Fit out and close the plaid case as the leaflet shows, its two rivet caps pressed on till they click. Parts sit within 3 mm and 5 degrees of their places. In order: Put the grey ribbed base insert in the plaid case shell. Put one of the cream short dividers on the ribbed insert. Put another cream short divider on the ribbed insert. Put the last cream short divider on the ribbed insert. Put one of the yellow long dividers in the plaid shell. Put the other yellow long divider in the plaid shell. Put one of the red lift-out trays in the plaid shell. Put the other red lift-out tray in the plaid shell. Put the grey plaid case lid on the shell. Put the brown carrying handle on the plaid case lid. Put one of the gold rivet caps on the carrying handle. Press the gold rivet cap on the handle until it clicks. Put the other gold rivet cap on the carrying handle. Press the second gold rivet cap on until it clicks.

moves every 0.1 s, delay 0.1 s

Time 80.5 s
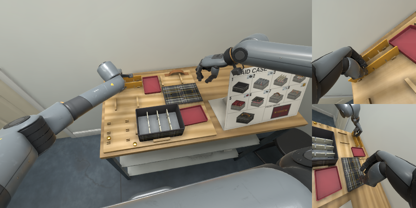C555 R554618368500600501419499558013t516533623i525562625m506562624r487540566e619542283 L451655393500600501517501402000t516459623i524446624m506446625r487460559e422587287 E487555

L501480499
L504477495r500499499
L511473488e485493497
L518472478
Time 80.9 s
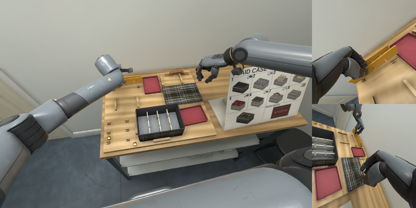C555 R554618368500600501419499558013t516533623i525562625m506562624r487540566e619543283 L452644392500600501518501402000t516459623i524445624m506446625r487458557e418585286 E487555

L525475470
L530479465
L532483462
L533487462e496505494
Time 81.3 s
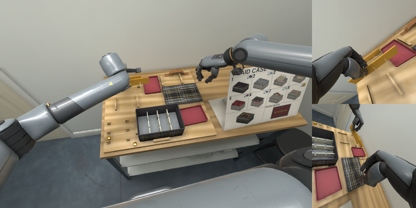C555 R554618368500600501419499558013t516533623i525562625m506562624r487540566e619543283 L463633378500600502518502402000t516459623i524445624m506446625r487458557e411585283 E487555

L534490462e499505496
L534492460e503507497
L534494460e506509497
L534496460e509510498
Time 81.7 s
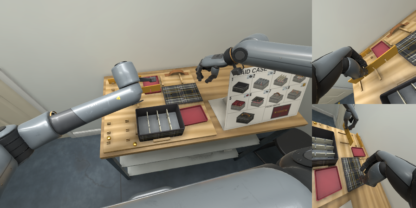C555 R554618368500600501419499558013t516533623i525562625m506562624r487540566e619543283 L478629361500600502518501402000t516459623i524445624m506446625r487458557e410588280 E487555

L535499460e512511499
L533502462e514511499
L529505466e514511499
L522509474
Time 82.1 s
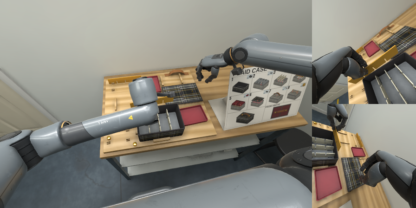C555 R554618368500600501419499558013t516533623i525562625m506562624r487540566e619542283 L491629346500600501518501402000t516459623i524445624m506446625r487458557e415592279 E487555

L513512484
L506509492
hold
hold
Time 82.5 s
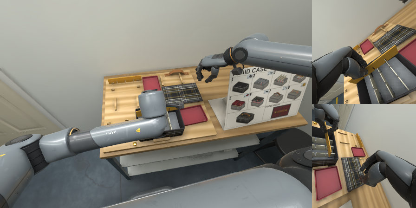C555 R554618368500600501419499558013t516533623i525562625m506562624r487540566e619542283 L497633338500600501518501402000t516459623i524445624m506446625r487458557e418596278 E487555

L500500500
L500502500501502501500
L500504499503504501500
L500506499504504501500
L500508499
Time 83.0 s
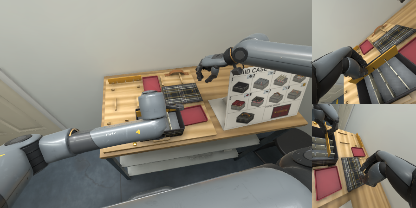C555 R554618368500600501419499558013t516533623i525562625m506562624r487540566e619542283 L497634338499600503515503401000t516459623i524445624m506446625r487458557e417596278 E487555

L499510499501501500500
L500512500
L500514500
L500514500
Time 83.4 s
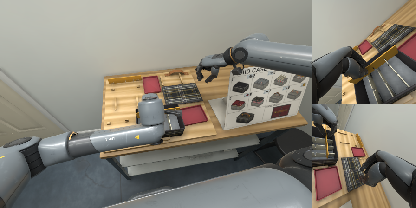C555 R554618368500600501419499558013t516533623i525562625m506562624r487540566e619542283 L497638338499600506513506401000t516459623i524445624m506446625r487458557e417597276 E487555

L499508500
L500503500
hold
hold
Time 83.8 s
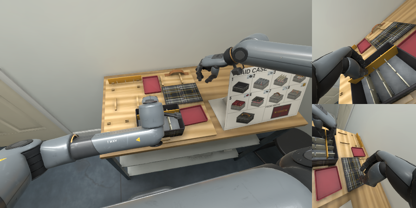C555 R554618368500600501419499558013t516533623i525562625m506562624r487540566e619542283 L497642338499600506513506401000t516459623i524445624m506446625r487458557e417598275 E487555

hold
L500502499
L500504499
L500505500e500498501
L500505500
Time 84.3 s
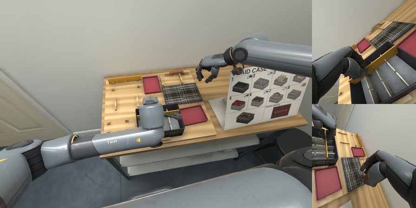C555 R554618368500600501419499558013t516533623i525562625m506562624r487540566e619542283 L498643338499600506513506401000t516459623i524445624m506446625r487458557e417598275 E487555

L499506500
L499506500
L500505500
L500506499
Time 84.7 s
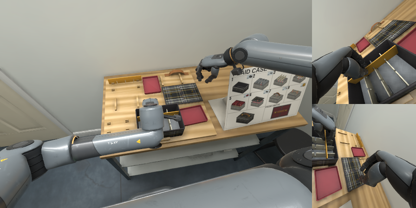C555 R554618368500600501419499558013t516533623i525562625m506562624r487540566e619543283 L497646338499600506513506401000t516459623i524445624m506446625r487458557e417598275 E487555

L500506499
L500505500
L500505500
L500505500
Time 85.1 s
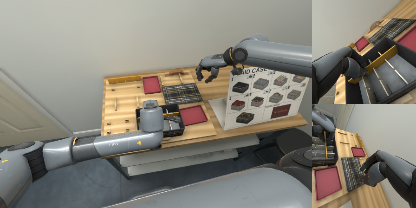C555 R554618368500600501419499558013t516533623i525562625m506562624r487540566e619543283 L497648338499600506513506401000t516459623i524445624m506446625r487458557e418599274 E487555

L500505500502500500500
L500505499503500500500
L500506499503500500500
L500506499t505474488i499514494m500515491r500499500
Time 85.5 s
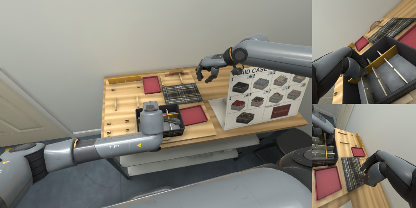C555 R554618368500600501419499558013t516533623i525562625m506562624r487540566e619543283 L498650338499600507513507401000t516459623i524445624m506446625r487458557e418600273 E487555

L500505499502500501500
L500505499
L500506500501500500500
L500506500
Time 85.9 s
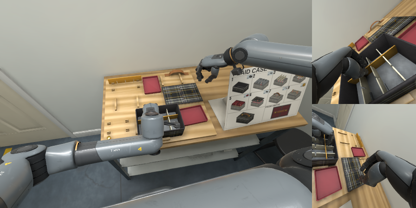C555 R554618368500600501419499558013t516533623i525562625m506562624r487540566e619543283 L497653338498599511513511401000t516459623i524445624m506446624r486457557e418601273 E487555

hold
L500500500
hold
hold
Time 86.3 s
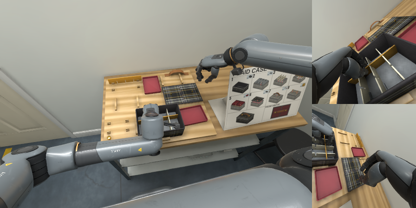C555 R554618368500600501419499558013t516533623i525562625m506562624r487540566e619543283 L498654338498599511513512401000t516459623i524445624m506446624r486457557e418601273 E487555

hold
hold
hold
L499500499501500500500t502484494i499509497m500509496
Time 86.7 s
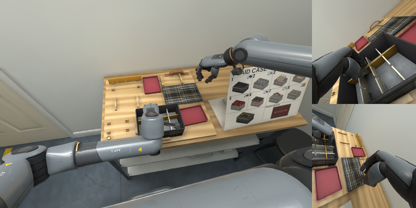C555 R554618368500600501419499558013t516533623i525562625m506562624r487540566e619543283 L498654338498599511513511401000t517459623i524445624m506446624r486457557e418601272 E487555

L500500499502500500500t500497499i500501499m500502499
L500500499503500500500t500501500i500499500m500499500
L500501499503500501500t500501500i500499500m500499500
Lt500502500i500498500m500498500
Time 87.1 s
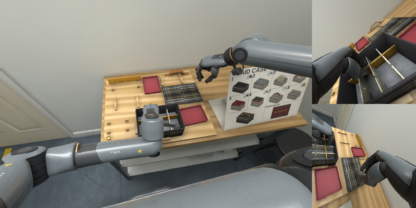C555 R554618368500600501419499558013t516533623i525562625m506562624r487540566e619543283 L498654337498599514513514402000t516461624i524444625m506445625r486457557e418601272 E487555

L500500500t500502500i500498500m500498500
Lt500506500i501494500m500494500r500501503
Li500496500m500495500r500501505
Li500498500r500501505
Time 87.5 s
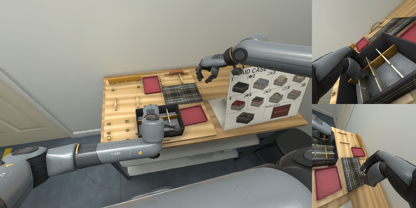C555 R554618368500600501419499558013t516533623i525562625m506562624r487540566e619543283 L498654337497599515512515402006t516464624i525441625m506442625r486457557e418601272 E487555

Lr500501505
L500495501r500501504
L500484501r500501504
L500475502498500499500
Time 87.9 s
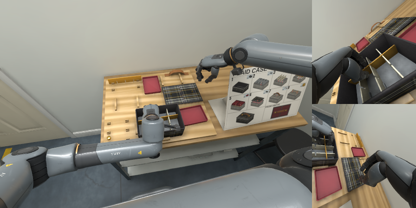C555 R554618368500600501419499558013t516533623i525562625m506562624r487540566e619543283 L498653338497599515512516402012t516468624i525439625m506439625r487459564e418601272 E487555

L499471503495500499500
L494472509494500499500e496488510
L485477522496499500500e492485511
L477482533498499500500
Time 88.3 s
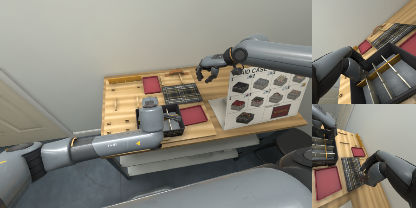C555 R554618368500600501419499558013t516533623i525562625m506562624r487540566e619543283 L496641339499600510513510401012t516468624i525439625m506439625r487459566e416598275 E487555

L473487538498499500500
L471490540
L471493541499499499500e493485508
L470495541e494485509
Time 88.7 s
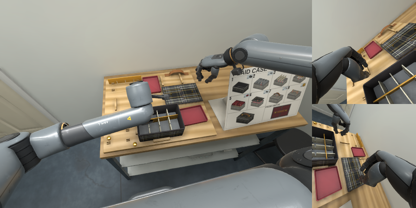C555 R554618368500600501419499558013t516533623i525562625m506562624r487540566e619543283 L485635355498600506514507401012t516468624i525439625m506439625r487459566e413592278 E487555

L470496541500499500500e497487509
L471498541499499500500e501488510
L471499541e504488510
L471501540500499500500e507489511
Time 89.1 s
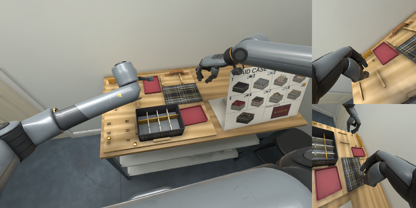C555 R554618368500600501419499558013t516533623i525562625m506562624r487540566e619542283 L472633374499600504515504401012t516468624i525439625m506439625r487459566e412586283 E487555

L471503540500499499500e510490512
L471506540499499499500e515490514
L471509540e521490516
L473513538500499500500e527491516
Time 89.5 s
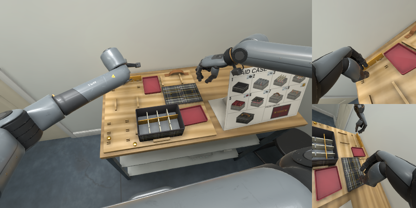C555 R554618368500600501419499558013t516533623i525562625m506562624r487540566e619543283 L461635389500600503516503401012t516468624i525439625m506439625r487459566e417581288 E487555

L477518532500499500500
L484519523
L491518512
L496513505
